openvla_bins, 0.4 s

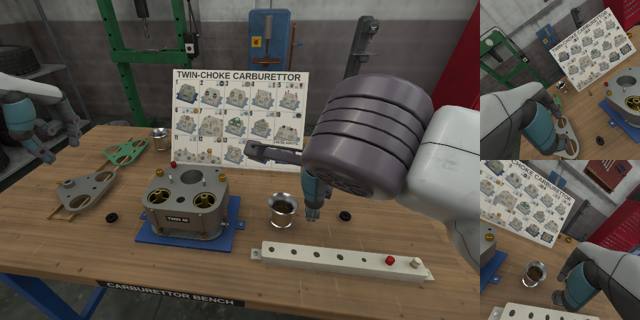R 140 84 421, 4 78 62, 40 -58 71, 10, tips 21 37 153, 24 80 155, 9 54 93. L -366 -28 452, 0 81 59, -19 58 -79, 23, tips 21 -28 154, 23 -88 155, 8 -54 93. Camera 1284, -1 -81 -59

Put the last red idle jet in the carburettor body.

203 166 111 131 156 147 22 128 128 128 128 128 128 128 128 128 128 128 128 128 128 128 50 128 128 128 128 128 128 128 128 128
